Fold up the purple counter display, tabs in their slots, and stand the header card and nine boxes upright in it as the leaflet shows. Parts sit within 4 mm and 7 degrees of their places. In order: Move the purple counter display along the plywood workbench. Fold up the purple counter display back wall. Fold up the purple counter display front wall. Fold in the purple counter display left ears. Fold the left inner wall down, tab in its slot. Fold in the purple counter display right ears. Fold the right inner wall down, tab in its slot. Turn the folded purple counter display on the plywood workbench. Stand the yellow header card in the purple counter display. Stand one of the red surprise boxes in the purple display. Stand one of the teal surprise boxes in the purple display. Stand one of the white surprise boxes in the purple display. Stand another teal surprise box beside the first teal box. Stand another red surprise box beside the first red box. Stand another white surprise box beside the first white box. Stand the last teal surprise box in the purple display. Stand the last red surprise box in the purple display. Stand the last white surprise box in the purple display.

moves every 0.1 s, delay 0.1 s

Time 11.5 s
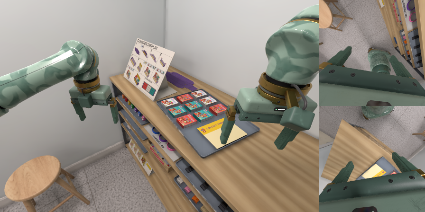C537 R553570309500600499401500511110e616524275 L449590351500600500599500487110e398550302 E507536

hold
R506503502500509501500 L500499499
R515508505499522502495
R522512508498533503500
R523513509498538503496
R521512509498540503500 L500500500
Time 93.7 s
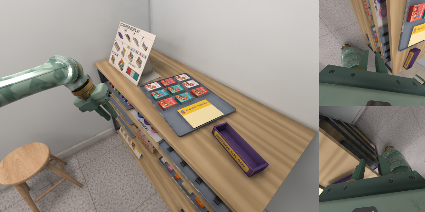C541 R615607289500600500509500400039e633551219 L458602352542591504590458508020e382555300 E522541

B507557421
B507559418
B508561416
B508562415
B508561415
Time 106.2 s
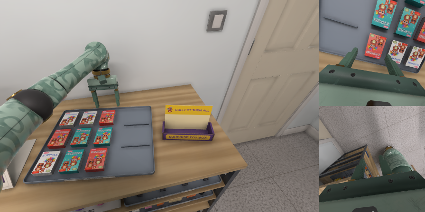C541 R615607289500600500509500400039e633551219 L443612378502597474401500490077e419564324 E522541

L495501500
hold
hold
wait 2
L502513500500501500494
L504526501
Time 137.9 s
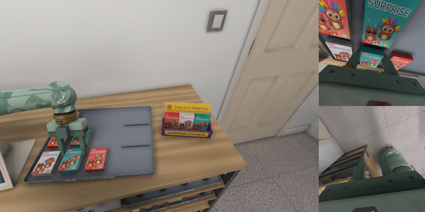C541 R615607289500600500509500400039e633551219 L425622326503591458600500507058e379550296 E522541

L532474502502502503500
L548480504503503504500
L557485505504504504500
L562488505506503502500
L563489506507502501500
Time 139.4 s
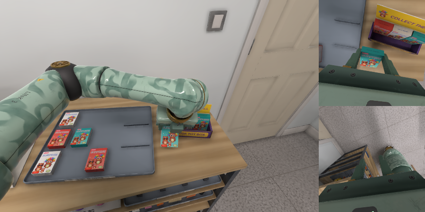C541 R615607289500600500509500400039e633551219 L514601339490589544599511501058e444549331 E522541

L558492511525505494500
L551494508519505493500
L539497506513504494500
L528498505509503495500
L515499502
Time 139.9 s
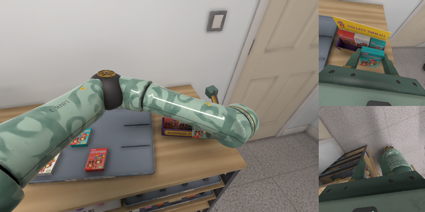C541 R615607289500600500509500400039e633551219 L541598344501569573600502496058e470553326 E522541

hold
L499500501500501499500
hold
hold
L499500511508501500500
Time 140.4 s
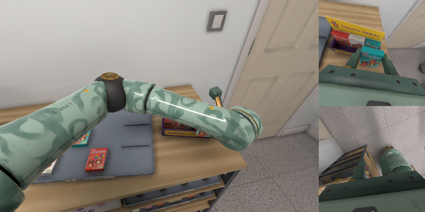C541 R615607289500600500509500400039e633551219 L543598344504567574600500495058e472554325 E522541

L499500522517502499500
L498501527522502499500
L498504526522503499500
L499514517514502499500
L499523507
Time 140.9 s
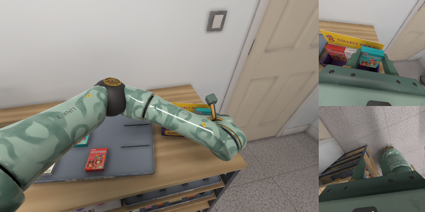C541 R615607289500600500509500400039e633551219 L543599355508542591600500491058e471557325 E522541

L499525501e503510497
L500523500e504507497
L503516502
L506510504
L505507503
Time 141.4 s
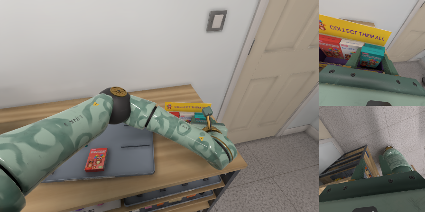C541 R615607289500600500509500400039e633551219 L544610357508540591600500491058e473562323 E522541

L502505500
hold
hold
hold
L500500500500500500500
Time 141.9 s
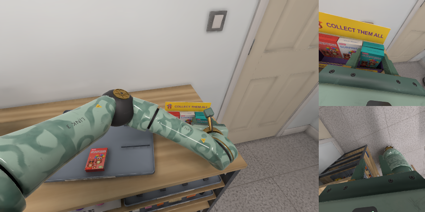C541 R615607289500600500509500400039e633551219 L545611358508539592600500491058e474563322 E522541

hold
hold
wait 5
L500500500500500500510
hold
L500499500
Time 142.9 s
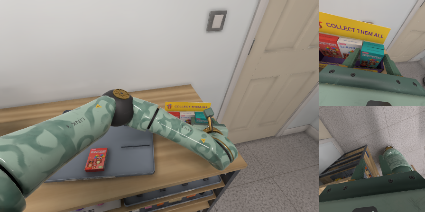C541 R615607289500600500509500400039e633551219 L545611358508539592600500491068e474563322 E522541

hold
L499497497
L499493489499500499500
L496487480499500500500
L488479476499499503500
L476475479498496507500e488500505
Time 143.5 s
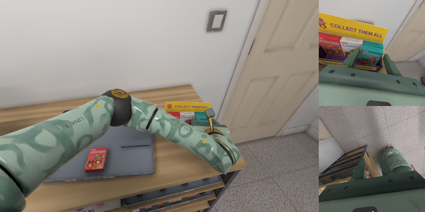C541 R615607289500600500509500400039e633551219 L544608353509540591600500491068e473564323 E522541

L457477492495493512500e477498509
L441483504492491515503e465495512
L433488511488490514500e459476516
L432491511485491510505e457456516
L433495510481492505500e446456512
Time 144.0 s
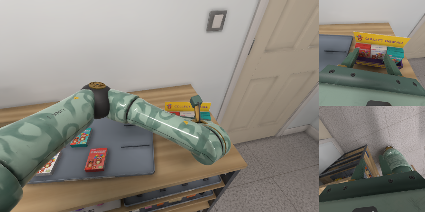C541 R615607289500600500509500400039e633551219 L521598350490551586598519500071e458559328 E522541

L433498508476494502500e432474504
L433502506472497499500
L434504505469499498503
L434506503468500499500
L434506501467500500500
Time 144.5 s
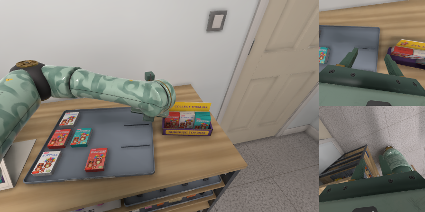C541 R615607289500600500509500400039e633551219 L486598354483582555597522497076e423548328 E522541

L433507499466499503500
L433508498467497505500
L433509498469493506500
L434510497471490506503
L434512496475488504500
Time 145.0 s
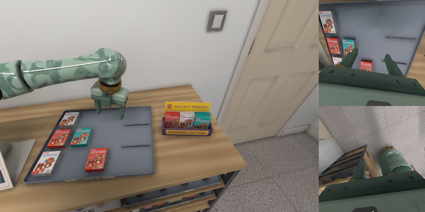C541 R615607289500600500509500400039e633551219 L451602354477597499597523488076e401546318 E522541

L436513497480487500500
L438514497485488495500
L440513498489489491500
L447511499494491489500
L454509501497493488500
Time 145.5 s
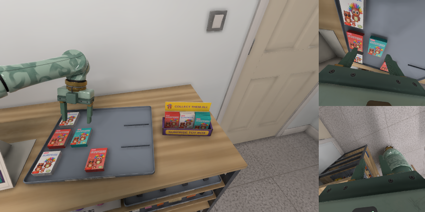C541 R615607289500600500509500400039e633551219 L418609353486591461599516501079e392547311 E522541

L464505502499496490500
L475502501500498493500
L487500501
hold
hold
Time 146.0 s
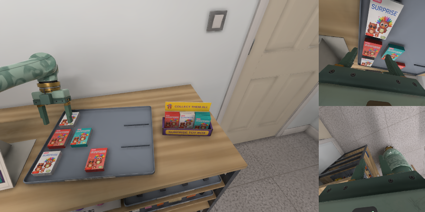C541 R615607289500600500509500400039e633551219 L401612354504591458600500508079e387549306 E522541

L500500499500500500500
hold
hold
L502513493500501500489
L503526487
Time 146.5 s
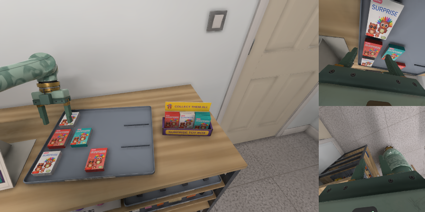C541 R615607289500600500509500400039e633551219 L401612354504591458600500508079e387549306 E522541

L502529489500501500500
L500522496
L500515499
L500509500
L500504500
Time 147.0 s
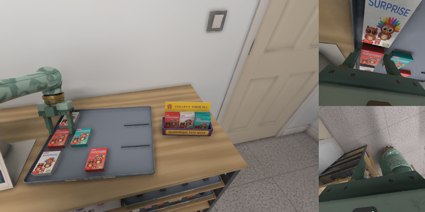C541 R615607289500600500509500400039e633551219 L402624350503590458600500507068e387552305 E522541

hold
hold
L500499499500500500487
hold
hold
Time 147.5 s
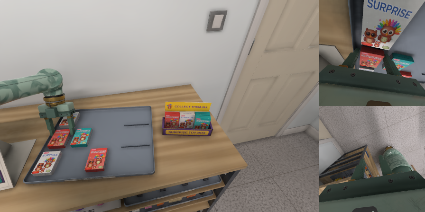C541 R615607289500600500509500400039e633551219 L402625350503591458600500507062e387553305 E522541

hold
hold
L500499500500500500496
hold
L500500500
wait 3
L500487499
L503474499
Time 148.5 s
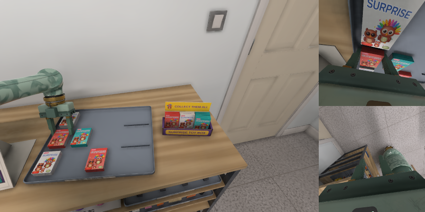C541 R615607289500600500509500400039e633551219 L402625350503591458600500507058e387553306 E522541

L518470497501502503500
L535473495501504507500
L551478494503506508500
L560483494505506506500
L564486494509504503500
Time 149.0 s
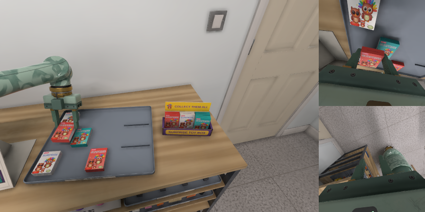C541 R615607289500600500509500400039e633551219 L415612349494592461600508502058e387548306 E522541

L565487494514503500500
L566487496520501498500
L566487498524500498500
L567487500529501501500
L567487501532502504500
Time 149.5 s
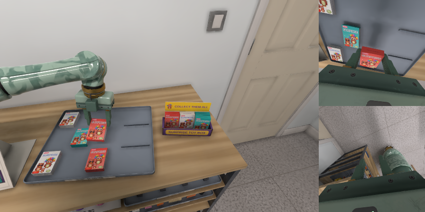C541 R615607289500600500509500400039e633551219 L449605347490599490599510500058e393547312 E522541

L567487503535503505500
L566487503535506504500
L568489503533508500500
L568492503530510496500
L564495502524509492500
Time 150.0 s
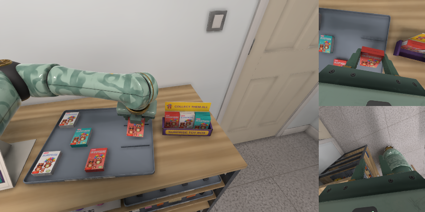C541 R615607289500600500509500400039e633551219 L484599348486586549599516501058e419547327 E522541

L557498500518508490500
L544500500511506490500
L532501500507505492500
L517501501504503495500
hold
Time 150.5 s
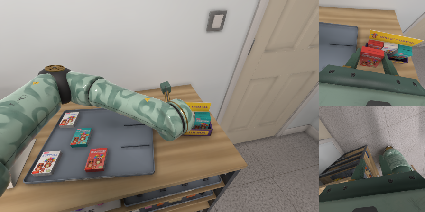C541 R615607289500600500509500400039e633551219 L512597348506568573600501491058e440552331 E522541

L499501500
hold
hold
hold
L501499511507499500500
